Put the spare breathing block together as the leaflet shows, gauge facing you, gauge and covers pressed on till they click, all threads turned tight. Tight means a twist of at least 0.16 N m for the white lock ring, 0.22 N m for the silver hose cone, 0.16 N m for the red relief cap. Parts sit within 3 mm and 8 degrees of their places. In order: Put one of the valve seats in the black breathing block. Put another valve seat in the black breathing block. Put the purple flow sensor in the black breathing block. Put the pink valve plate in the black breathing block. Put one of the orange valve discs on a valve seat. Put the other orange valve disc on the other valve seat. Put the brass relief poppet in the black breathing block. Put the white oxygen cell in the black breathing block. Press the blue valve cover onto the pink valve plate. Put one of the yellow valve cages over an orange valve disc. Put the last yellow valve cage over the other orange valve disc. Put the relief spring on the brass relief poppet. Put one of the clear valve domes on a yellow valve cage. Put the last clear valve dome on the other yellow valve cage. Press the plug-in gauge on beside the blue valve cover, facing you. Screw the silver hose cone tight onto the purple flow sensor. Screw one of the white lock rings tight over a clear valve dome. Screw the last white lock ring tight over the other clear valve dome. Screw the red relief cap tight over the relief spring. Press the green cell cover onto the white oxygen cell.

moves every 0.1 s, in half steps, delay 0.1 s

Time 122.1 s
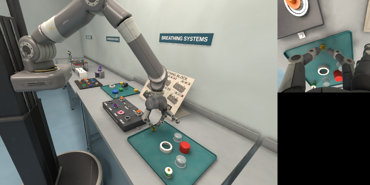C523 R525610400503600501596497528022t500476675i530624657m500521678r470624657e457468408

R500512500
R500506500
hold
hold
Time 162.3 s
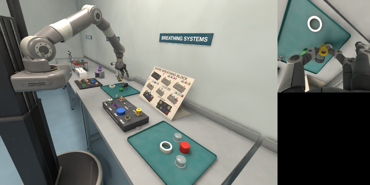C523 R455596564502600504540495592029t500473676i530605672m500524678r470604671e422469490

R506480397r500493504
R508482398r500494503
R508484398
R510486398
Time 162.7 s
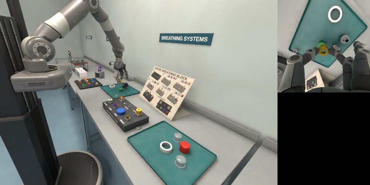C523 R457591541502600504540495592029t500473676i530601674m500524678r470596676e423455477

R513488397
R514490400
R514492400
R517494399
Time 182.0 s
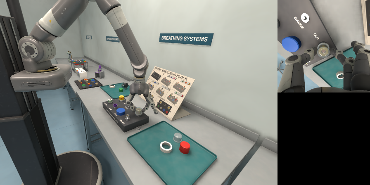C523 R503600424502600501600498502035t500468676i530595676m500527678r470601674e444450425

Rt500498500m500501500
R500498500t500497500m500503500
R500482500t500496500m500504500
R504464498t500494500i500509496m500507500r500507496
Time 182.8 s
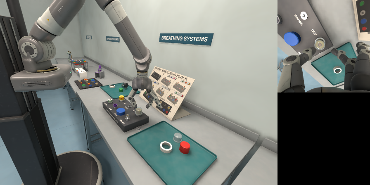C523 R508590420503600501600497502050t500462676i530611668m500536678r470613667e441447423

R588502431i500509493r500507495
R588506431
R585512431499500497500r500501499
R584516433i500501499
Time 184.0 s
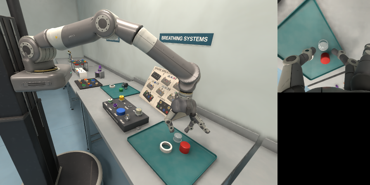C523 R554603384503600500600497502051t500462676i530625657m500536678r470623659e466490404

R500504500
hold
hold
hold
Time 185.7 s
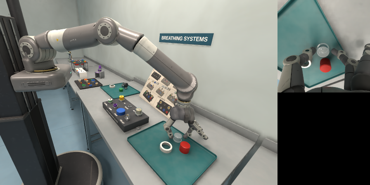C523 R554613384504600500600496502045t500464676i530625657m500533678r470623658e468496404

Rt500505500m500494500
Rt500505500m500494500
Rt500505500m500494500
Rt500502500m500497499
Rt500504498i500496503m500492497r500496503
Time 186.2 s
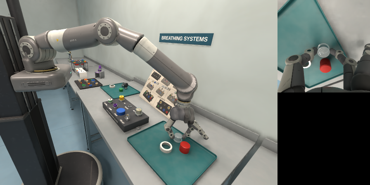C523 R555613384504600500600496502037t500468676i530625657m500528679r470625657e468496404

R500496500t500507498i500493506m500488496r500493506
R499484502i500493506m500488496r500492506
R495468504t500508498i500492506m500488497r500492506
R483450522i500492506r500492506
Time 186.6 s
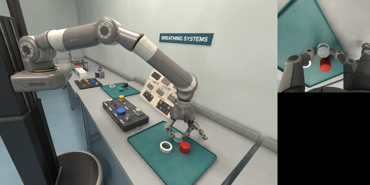C523 R555612384504600500600496502035t500469676i530619662m500527678r470619662e467495404

R467438546i500492506r500492505
R455442566i500492505r500492505
R446454575i500492505r500492505
R442466577i500493504r500492505
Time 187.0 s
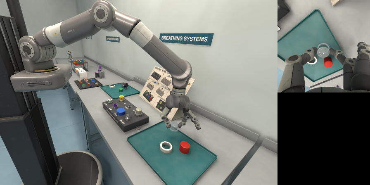C523 R548600393504600500600496502035t500469676i530609669m500527678r470609668e463479409

R437470577i500492504r500492504
R436476579r500492504
R435478578i500494503r500493504
R433482577i500495502
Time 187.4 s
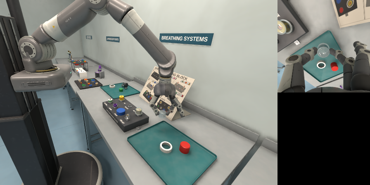C523 R534593410505600500600495502035t500469676i530600674m500527678r470599674e454463419

R433484577
R431486576
R429488575
R428490574
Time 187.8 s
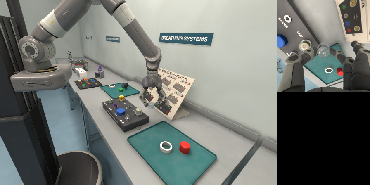C523 R519590427504600500600496502035t500469676i530595676m500527678r470595677e445452428

R426490573
R424492572
R424494572
R423496569
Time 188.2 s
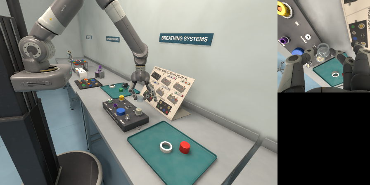C523 R503587443504600500600496502035t500469676i530595676m500527678r470595677e435444436

R422496568
R420498567
R422502564
R428506558
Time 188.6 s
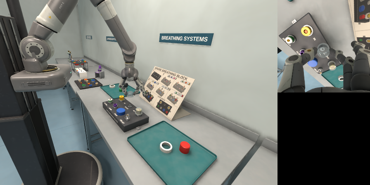C523 R485587459504600500600496502035t500469676i530595676m500527678r470595677e425438443

R438508548
R459512532
R479516516
R493514505
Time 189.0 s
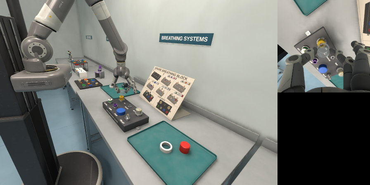C523 R472589469504600499600496502035t500469676i530595676m500527678r470595677e420437448

R497508501
hold
hold
hold
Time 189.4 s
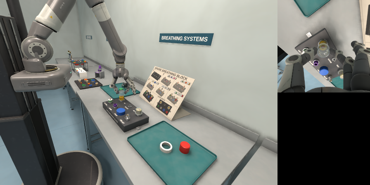C523 R471591470504600500600496502035t500469676i530595676m500527678r470595677e421437449

R500508500502500501500
R500516500
R500520500
R500522500
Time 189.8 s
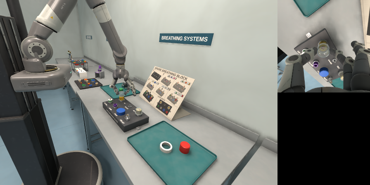C523 R471593470503600500600497502035t500469676i530595676m500527678r470595677e422438449

R498524499
R500524500
R500520500
R500514500
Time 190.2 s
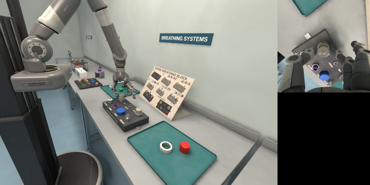C523 R471598470503600500600497502035t500469676i530595676m500527678r470595677e426441451

R500506500
R501502498
hold
hold
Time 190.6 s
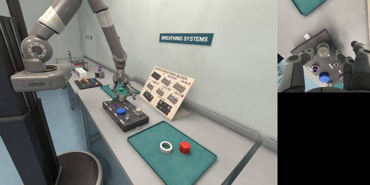C523 R471600470503600500600497502035t500469676i530595676m500527678r470595677e427443452

R500500500t500506499m500491498
R500502500t500502499m500497499
Rt500499500m500501500
R500498500t500498500m500502500
R500484500t500496500m500503500
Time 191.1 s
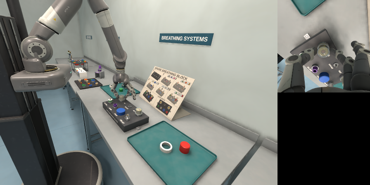C523 R471600470503600500600497502037t500468676i530595676m500528678r470595677e427443452

R500466504t500495500m500504500
R498452524500504500500t500495500i500514493m500506500r500515492
R499450550500510500500t500498500i500520489r500519490
R500466581500514500500i500520488r500518489
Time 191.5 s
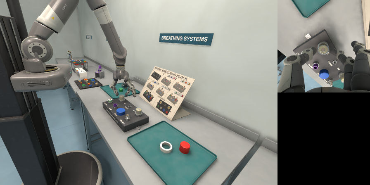C523 R471593472503600501600497501046t500463676i530598675m500532678r470598675e423439451

R500484597500518500500i500516489r500513490
R499494606500520500500i500511491r500510492
R499498606500520500500i500507494r500509492
R499498606500520500500r500506495
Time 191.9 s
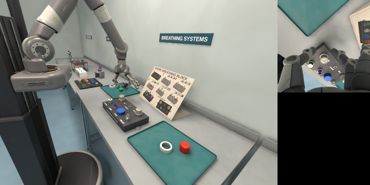C523 R471588492504600500599497487049t500463676i530621661m500535678r470618662e417440460

R499500606500520500500r500504497
R500502604500520500500i500501499
R499504606501520498500
R499506606501518498500
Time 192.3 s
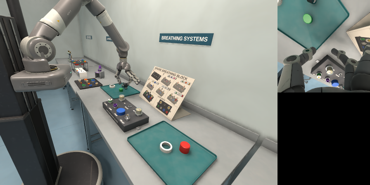C523 R470588515503600499596497472049t500463676i530624657m500535678r470625657e415448474

R500506604501518498500
R500510604501520498500
R501512602501520498500
R499518594500518500500
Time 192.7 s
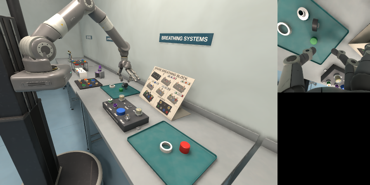C523 R470590542504600498590496456049t500463676i530624657m500535678r470625657e412462490

R498522580500514500500
R502524549501508498500
R501522522503504499500
R500516504
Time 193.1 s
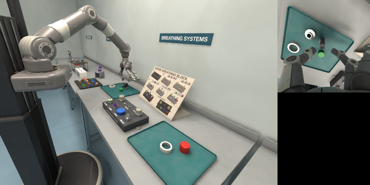C523 R470594556504600496585495448049t500463676i530624657m500535678r470625657e412471497

R500508500
hold
hold
hold
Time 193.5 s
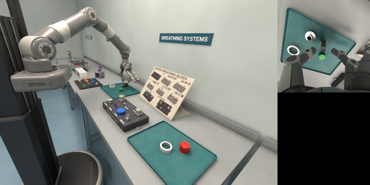C523 R470597557503600498585496447049t500463676i530624657m500535678r470625657e413472497

hold
R503506499t500504500m500495500
R503514499t500505500m500494500
R500526500500498500500t500505500
R500534500t500505500m500494500
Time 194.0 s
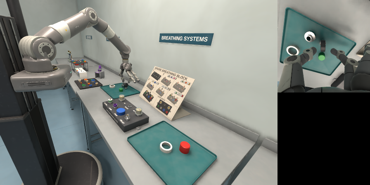C523 R470599557504600498585496448042t500466676i530624657m500531678r470625657e414474498

R500534500t500505500m500495500
R500530500t500502500m500499500
R500522500t500504499i500499501m500495498r500499501
R500514500t500503500i500501500m500499500r500500499
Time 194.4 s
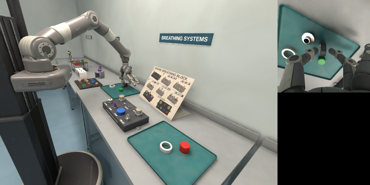C523 R470606557503600497585496448033t500470676i530624657m500527678r470625657e415478499

Rt500503499i500499501m500495499r500499500
Rt500505499i500495504m500492498r500497502
Rt500500501i500500499m500501500r500505496
Rt500499501i500505496r500505496
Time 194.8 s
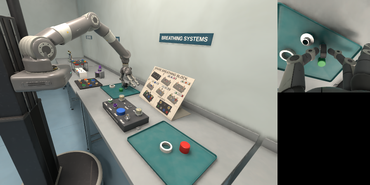C523 R470607557503600498585496448025t500473675i530621660m500522677r470619662e415479500

Rt500502501i500507494m500499502r500506494
R498502499t500505500m500497501
Ri500501499m500496500r500502498
Rt500505500m500495500
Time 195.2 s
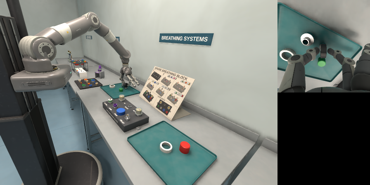C523 R470608557504600498585496448023t500475676i530625657m500521678r470623658e415479500

Rt500505500m500495500
Rt500505500m500495500
Rt500505498i500499500m500491497r500499501
Rt500517492i500496503m500473486r500494505
R501498498t500528485i500493506m500458474r500493506
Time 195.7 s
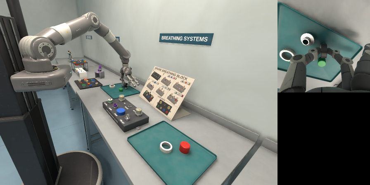C523 R470608557504600498585496448014t500480676i530623658m500517678r470624657e415479500

R501484498t500531483i500492506m500454470r500492506
R501468494500498500500t500531484i500492506r500492506
R505452468500490500500t500530484i500492506m500454470r500492506
R510442439500482500500i500492505r500492505
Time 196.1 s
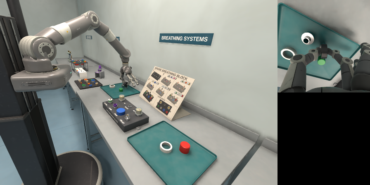C523 R470605556504600498586496449011t500482675i530615664m500516677r470616664e414476499

R513448417500476500500i500492505r500492505
R515462405500472500500i500492505r500492505
R516472401500470500500i500492505r500492505
R517476399497468501500i500492504r500492505
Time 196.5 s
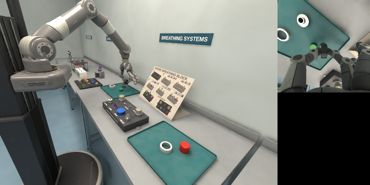C523 R473594539505600499593495464011t500482675i530606670m500516677r470606670e416461488

R517480399497468501500i500493504r500493504
R517484399499470502500i500494503
R515486398499470502500
R516488396499470502500
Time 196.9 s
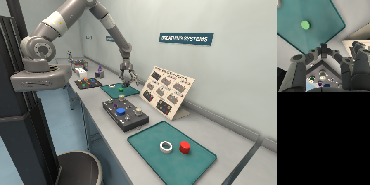C523 R477590517505600500599495488011t500482675i530597675m500516677r470598676e419450474

R515490398500470500500
R517492399500470500500
R518492397497470501500
R516492396497470501500
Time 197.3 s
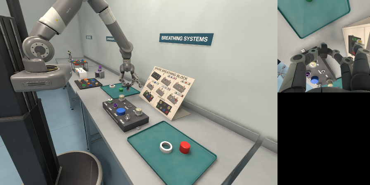C523 R480587494505600501599495512011t500482675i530595676m500516677r470597676e423443459

R516496396499470502500
R515498398499470502500
R518500397500470500500
R517500399500470500500
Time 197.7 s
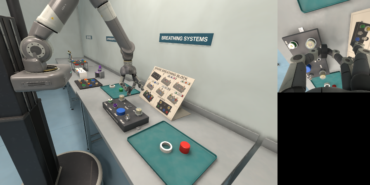C523 R484586471504600502593496535011t500482675i530595676m500516677r470597676e426439445

R514504407500472500500
R511510421498476499500
R508514449497484501500
R503518474499492502500
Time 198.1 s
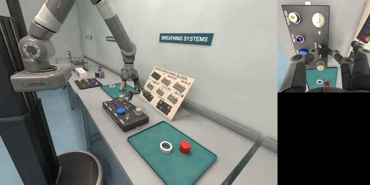C523 R487588451504600503584495554011t500482675i530595676m500516677r470597676e429438432

R502514492
R501506498
hold
R499500502
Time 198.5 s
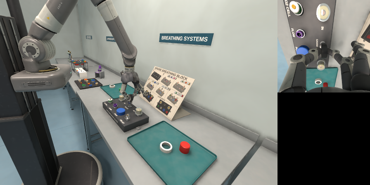C523 R488590447503600503582496557011t500482675i530595676m500516677r470597676e432440430

hold
hold
R498502499499500497500
R497508498
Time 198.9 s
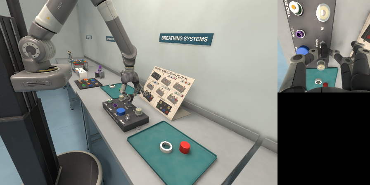C523 R488591448504600502582496557011t500482675i530595676m500516677r470597676e432440431

R497512498501498498500
R498516499501498498500
R500514500
R500508500
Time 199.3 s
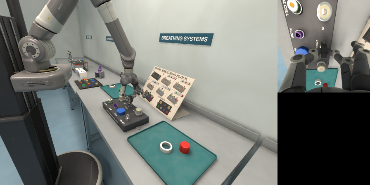C523 R487594447505600503581494558011t500482675i530595676m500516677r470597676e433441431

R500502500
hold
hold
R500504500
R500508500
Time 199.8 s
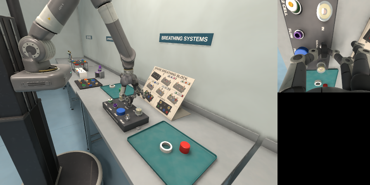C523 R487594447505600503581494558011t500482675i530595676m500516677r470597676e433442431

R500514500
R500518500
R500520500
R500524500
